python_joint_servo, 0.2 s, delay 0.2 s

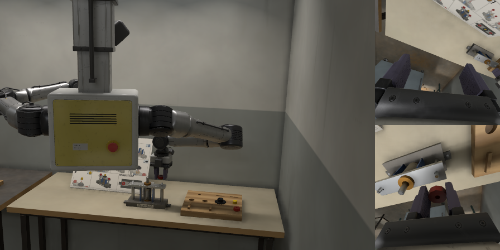R joints 56 64 -83 136 63 -85 -86, 325 -257 159, 0 0 -100, -36 -93 0, 31. L joints 92 38 -81 108 95 -100 71, 489 150 384, 0 0 -100, 0 -100 0, 94. Torso joints 482. Base. Camera -1367 -161 760, 97 -12 -20, -12 -99 3
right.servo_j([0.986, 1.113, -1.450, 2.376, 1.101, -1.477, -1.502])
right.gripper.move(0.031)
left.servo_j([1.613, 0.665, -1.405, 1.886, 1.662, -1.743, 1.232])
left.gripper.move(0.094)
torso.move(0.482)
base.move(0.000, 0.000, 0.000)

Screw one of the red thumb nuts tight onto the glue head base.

right.servo_j([1.098, 0.851, -1.454, 2.309, 1.176, -1.593, -1.651])
right.gripper.move(0.000)
left.servo_j([1.612, 0.665, -1.406, 1.886, 1.661, -1.742, 1.231])
